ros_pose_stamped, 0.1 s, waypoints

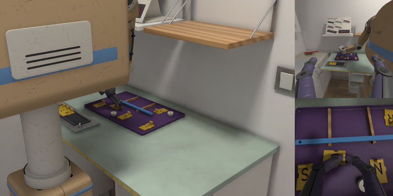R 363 -509 24, -3 -50 -87, -100 5 0, 1, tips 0 -9 146, 0 9 146. L 249 232 444, 12 -99 -7, -99 -12 2, 126, tips 0 75 146, 0 -74 147. Base. Camera -781 311 614, 70 -61 -37, -66 -75 -1
right_pose: {position: {x: 0.3635, y: -0.5087, z: 0.0241}, orientation: {x: 0.665, y: -0.701, z: 0.177, w: 0.187}}
right_gripper: {position: 0.0010}
right_thumb: {thumb_x: 0.0000, thumb_y: -0.0087, thumb_z: 0.1458}
right_index: {index_x: 0.0000, index_y: 0.0090, index_z: 0.1464}
left_pose: {position: {x: 0.2494, y: 0.2320, z: 0.4445}, orientation: {x: 0.552, y: -0.480, z: 0.507, w: 0.456}}
left_gripper: {position: 0.1261}
left_thumb: {thumb_x: 0.0000, thumb_y: 0.0746, thumb_z: 0.1460}
left_index: {index_x: 0.0000, index_y: -0.0741, index_z: 0.1465}
base: {forward: 0.0000, left: 0.0000, turn_left: 0.000}

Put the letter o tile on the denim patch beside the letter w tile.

right_pose: {position: {x: 0.3640, y: -0.5089, z: 0.0366}, orientation: {x: 0.669, y: -0.697, z: 0.175, w: 0.187}}
right_gripper: {position: 0.0000}
right_thumb: {thumb_x: 0.0000, thumb_y: 0.0002, thumb_z: 0.1419}
right_index: {index_x: 0.0000, index_y: -0.0040, index_z: 0.1404}
base: {forward: -0.0002, left: -0.0001, turn_left: 0.001}
